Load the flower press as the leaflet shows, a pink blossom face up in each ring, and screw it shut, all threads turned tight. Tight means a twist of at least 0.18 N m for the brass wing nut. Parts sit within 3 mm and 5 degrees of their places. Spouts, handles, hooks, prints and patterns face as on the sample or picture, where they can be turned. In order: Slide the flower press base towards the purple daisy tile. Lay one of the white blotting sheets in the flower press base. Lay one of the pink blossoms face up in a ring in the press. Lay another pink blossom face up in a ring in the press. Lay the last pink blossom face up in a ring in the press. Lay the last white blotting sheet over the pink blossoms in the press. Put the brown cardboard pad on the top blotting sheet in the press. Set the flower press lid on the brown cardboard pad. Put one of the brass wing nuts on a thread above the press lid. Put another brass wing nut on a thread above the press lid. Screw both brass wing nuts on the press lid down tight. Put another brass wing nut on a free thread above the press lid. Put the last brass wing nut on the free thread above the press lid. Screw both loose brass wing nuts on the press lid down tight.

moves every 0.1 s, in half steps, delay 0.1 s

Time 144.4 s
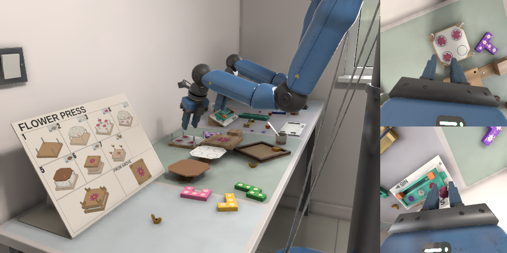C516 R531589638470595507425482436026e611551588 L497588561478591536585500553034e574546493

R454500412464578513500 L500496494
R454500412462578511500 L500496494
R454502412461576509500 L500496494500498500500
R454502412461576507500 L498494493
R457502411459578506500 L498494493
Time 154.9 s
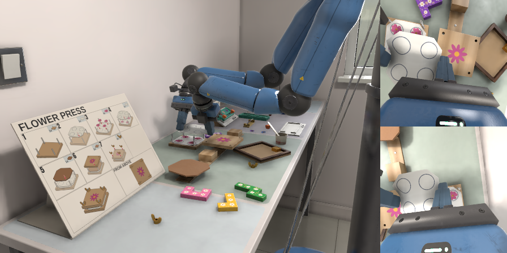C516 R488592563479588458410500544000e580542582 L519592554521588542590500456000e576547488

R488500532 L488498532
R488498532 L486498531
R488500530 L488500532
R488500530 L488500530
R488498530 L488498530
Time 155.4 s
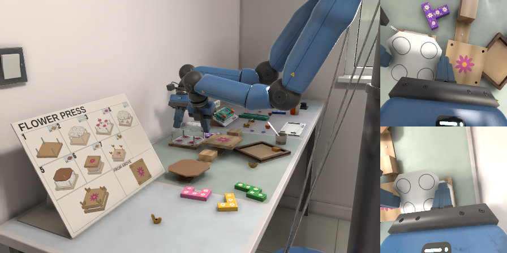C516 R485592572479588458410500544000e576540585 L515592563521588542590500456000e570544494

R490500532 L488498532
R488502530 L488504530
R492512523 L490512522
R497522514 L495520511
R497526505 L499526504
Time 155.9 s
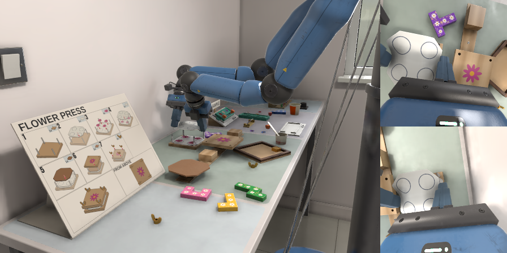C516 R482594580479588458410500544000e573537589 L512594570521588542590500456000e565541499

R498528501 L502530500
R500530500 L502530499
R500530500 L502530499
R500524500 L502524499
R500518500 L502516500
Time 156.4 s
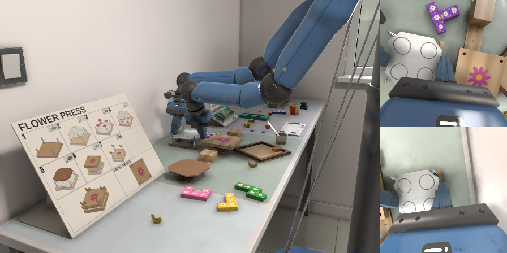C516 R481602580479588458410500544000e571536589 L512602570521588542590500456000e565541499

R498508501 L502508499
R495500503 L505502497
R495498503 L507500498
R496500501 L507500498
R498500501
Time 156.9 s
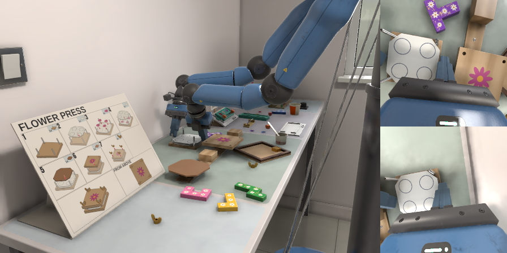C516 R480604581479588458410500544000e569535590 L514604570521588542590500456000e566541499

R498496501 L500496498
R498476501 L502476499
R495454503 L507454498
R495446503 L509444496
R495450503 L507450496
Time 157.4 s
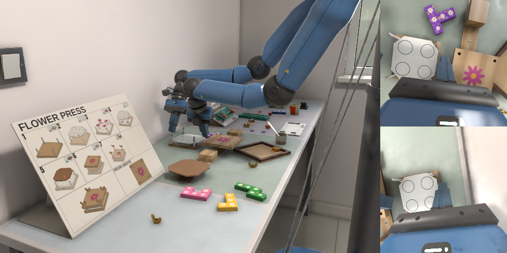C516 R479597581479588458410500544000e569535590 L514597569520588542590500456000e567542498

R498470501 L504470499
R498490500
hold
hold
hold
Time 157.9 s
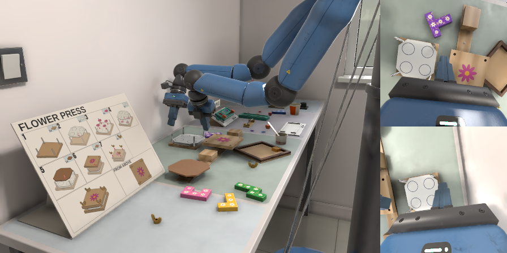C516 R478592582479588458410500544000e569535590 L515592569521588542590500456000e568543498

hold
hold
R500500502
hold
hold
hold
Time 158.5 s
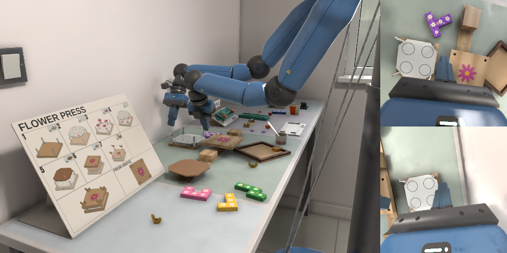C516 R478592582479588458410500544000e569534590 L515592569521588542590500456000e568543498

R501498473500502500500 L501500471498502501500
R502498445500504500500 L501500440497502505500
R504500420500504500500 L501500414496504507500
R505498406500506500500 L501502397494506509500
R506498403500508500500 L501502391492506508500
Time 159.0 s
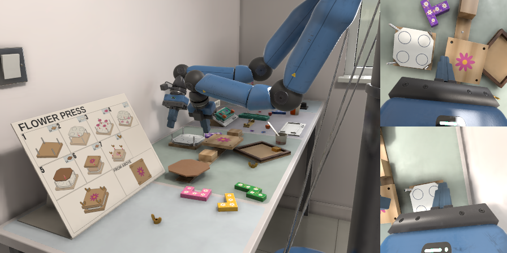C516 R478592571478588458411500546000e570536586 L515592558519590540589502454000e572546492

R504500402500508500500 L501502391492506508500
R504500402500506500500 L498502392492508508500
R504500402500506500500 L498502392492508508500
R504498402500508500500 L501502391492506508500
R504498402500508500500 L501502391490506508500
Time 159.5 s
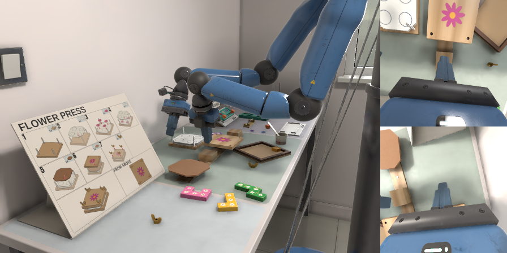C516 R480592544476588460415500552000e573538575 L515592527513594533585506448000e581550481

R504498402500506502500 L499502390490508508500
R504500402500506502500 L499502388492508508500
R504500402498508500500 L499500390492508508500
R505498406498508500500 L500502395490506506500
R505498423500506500500 L500502411492506506500
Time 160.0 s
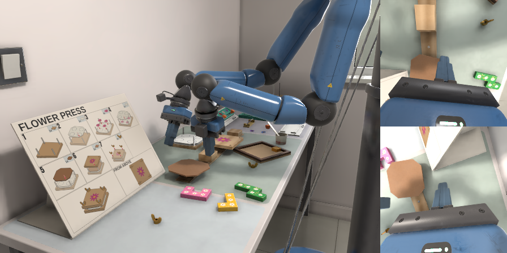C516 R480592516473588462419500558000e572536563 L515593497507597525581509442000e589552475

R502498443 L500502434493504504500
R502500469 L501500465495502503500
hold
hold
hold
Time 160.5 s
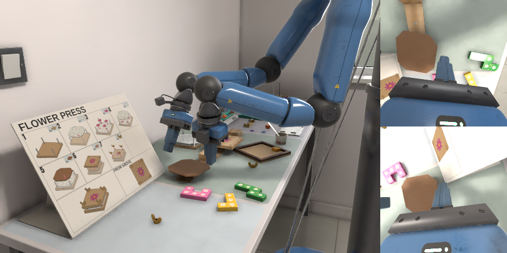C516 R481592503472588463420500560000e571533557 L515593482505598521579509440000e590552473

L498500500
hold
R502508499500502500500 L498508500
R505522497 L495522503
R505534495 L495534505
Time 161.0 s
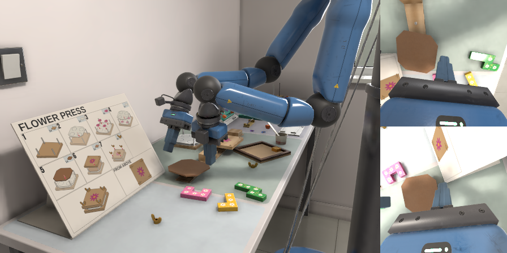C516 R481593503472588463421500561000e571533557 L514594482505598520579509440000e590552473

R505536495 L493536504
R505530495 L495530505
R505518495 L495518503500500500500
R505508497 L495508503
R507504498 L495502503
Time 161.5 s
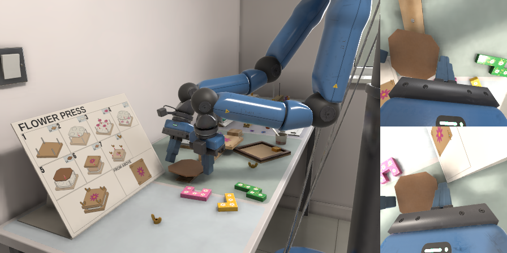C516 R482601502471588463421500561000e571533556 L513602484505598520579509439000e590552473

R507500496 L497500505
R505498495 L495500505
R505500497
hold
R504490499 L498490501
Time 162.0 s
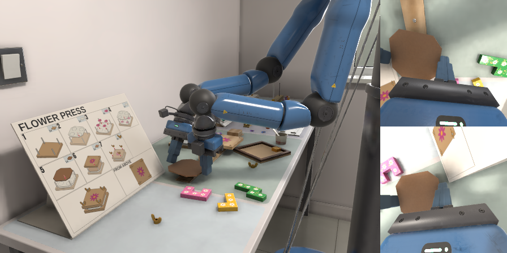C516 R484601501471588463421500561000e572534556 L512603484505598520579508440000e588552473

R502472499 L498472501
R503460497 L497458503
R503458497 L498454501
R504468499 L498464501
R504484499
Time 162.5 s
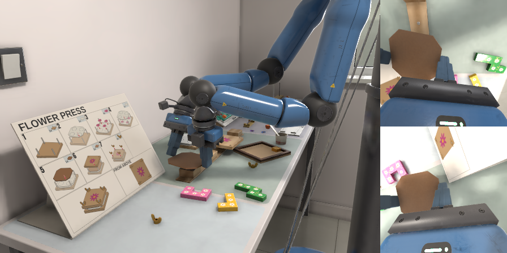C516 R484594501471588463421499561000e573535556 L512595484505598520579508439000e588552473

hold
L498498501
hold
R502502509 L497496514
R501502527498498500500 L497496534502498500500
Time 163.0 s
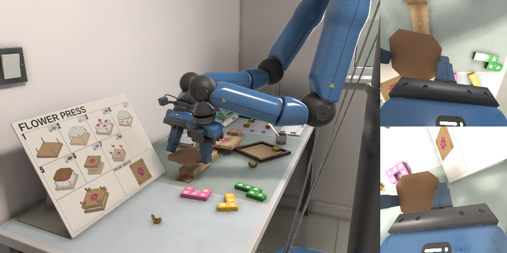C516 R484592502471588463421499561000e573535556 L512593484505598520579508439000e587551473

R503502544498496500500 L497496551502496500500
R501502554498496500500 L497498561500496502500
R500500556500496498500 L498498565500496502500
R502500558500494498500 L498498565502496500500
R502500558 L498498565502496500500
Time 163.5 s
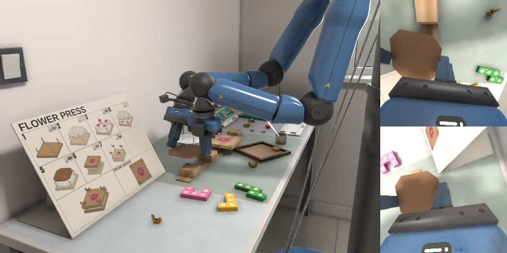C516 R483592515472588462419499559000e575538562 L512593499505598520581508442000e587551475

R502502558500496498500 L498498565501496502500
R500502558500494498500 L496498565501496502500
R500500558 L496496565502494500500
R502500558500496500500 L498496565
R502502558500494500500 L498498565501496502500
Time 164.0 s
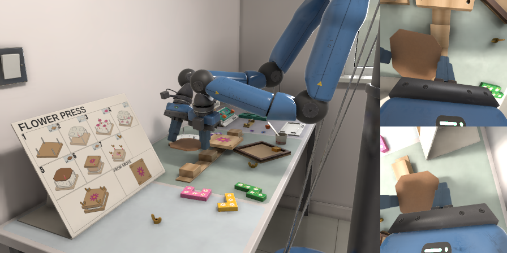C516 R482592531474588461417499555000e576539569 L512593516504598520584508446000e584551479

R502502558 L498498565501496502500
R500500558499496498500 L496498565502496500500
R501500554499496498500 L497498561502494500500
R500500549500496498500 L496498555
R501500535 L498498541
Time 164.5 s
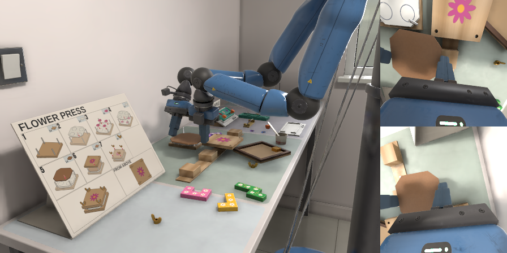C516 R482592547475588460415500552000e576540575 L512593533503598520586508449000e580549484

R502500515500498500500 L497496520
hold
hold
hold
hold
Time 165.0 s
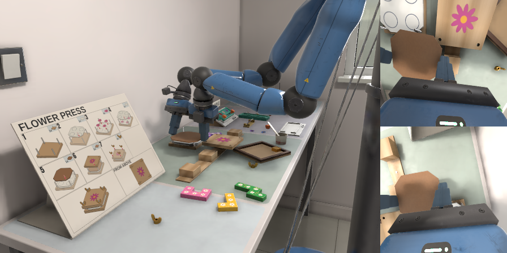C516 R482592550475588460414499551000e576540577 L512593537503598521586508449000e579549486

L498498501500498502500
R502500507 L498498510
R502500525500498498500 L499498529
R502500542500496498500 L498498547502496500500
R501500552498496500500 L496498557
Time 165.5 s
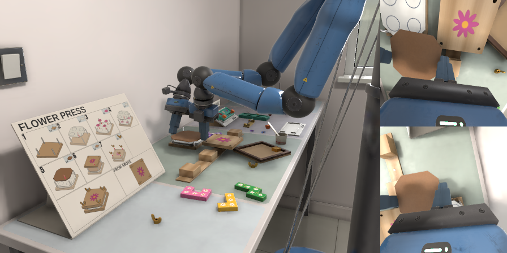C516 R482592554476588460414499550000e576540578 L512593541503598520586508450000e578548487

R500500556498496500500 L497498561500496500500
R502500556500496498500 L496498563500494502500
R500500556500496498500 L496498563
R501502554500496498500 L497496561502496500500
R501502554500496498500 L497498559502496500500
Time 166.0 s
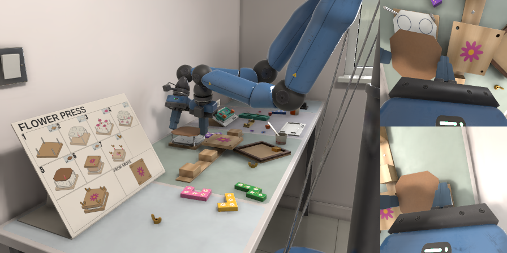C516 R481592568477588459412499547000e574539584 L512593556502598520588508453000e573545495

R501502554500496498500 L498500557501496502500
R503506546500496500500 L497504551501496502500
R503514528 L498512531
R503524511499498498500 L497520512
R501528502 L497524503
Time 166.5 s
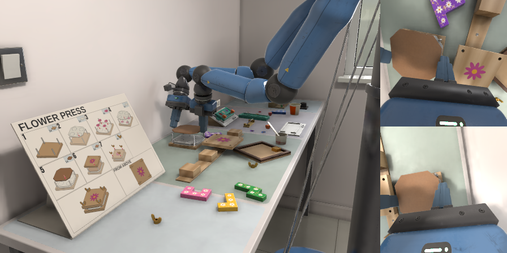C516 R481594580478588458411499545000e572537589 L512595569501598520589508456000e570542503

R500530498 L498528501
R500530498 L500530500
R502528500 L500526500
R501522502 L500520500
R500514502 L500514498
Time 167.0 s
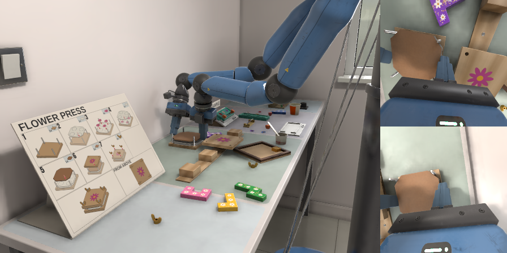C516 R481602580479588457410500544000e570535590 L512602569501598521589508456000e570542503

R498506501 L503506497
R496500501 L505500497
R495498503 L507500498
L507500498
R498498501
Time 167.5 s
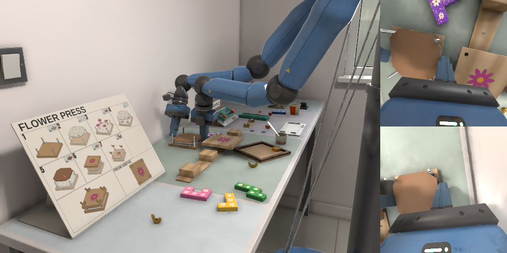C516 R480604581480588457410500544000e568534590 L513604569501598521589509456000e571542502

R498490501 L502492499
R496468501 L505472497
R495452503 L507454496
R493446502 L507448496
R495456503 L507458498
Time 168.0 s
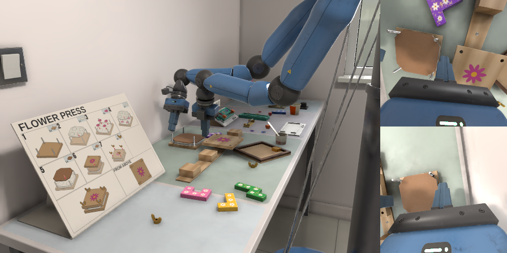C516 R479596582479588458410500544000e569534590 L514597568501598521589509456000e572543501

R498478501 L504478499
hold
hold
hold
hold
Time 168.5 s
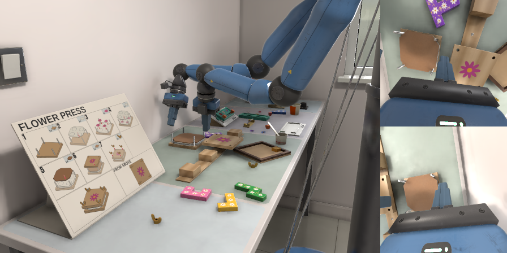C516 R478592582480588458410500544000e568534590 L515593568501598521589509456000e572543501

hold
L500500502
R500498500 L498500501
hold
hold
hold
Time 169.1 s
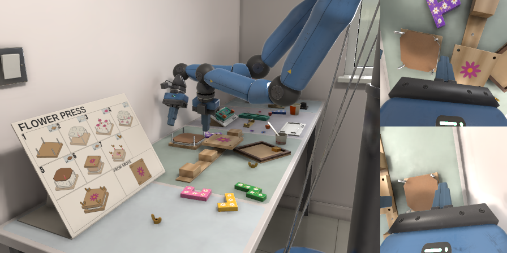C516 R478592582480588457410500544000e568534590 L514593568501598521589509456000e572543501

R519500490 L519498488503500497500
R538500479 L541498475506500493500
R558500467502502500500 L561498462511502490500
R568498457 L573496455514502487500
R575498455500502500500 L581498450514502485500
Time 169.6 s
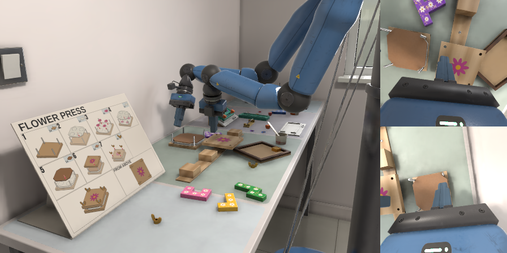C516 R487592577479588458411500545000e576540588 L524593562507596527589506456000e578547495

R575500457 L581498450514502485500
R572502458500502500500 L578498452514504487500
R569500462 L573498457514504487500
R558500467 L561498464511502488500
R541500475498500500500 L544498472508500492500
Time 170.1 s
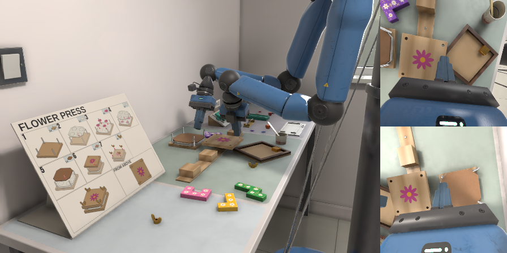C516 R507592565478589459411499546000e598549582 L545592549519590539589501454000e595552479

R520500486 L522500485
L505500497500502498500
hold
hold
L500500500
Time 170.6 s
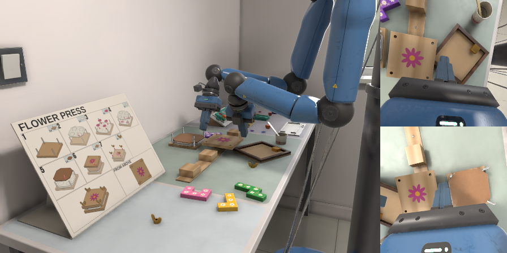C516 R511592562478588459411500546000e603551581 L549592546522588541588500453000e600553475

hold
L502500499
hold
L500500498
hold
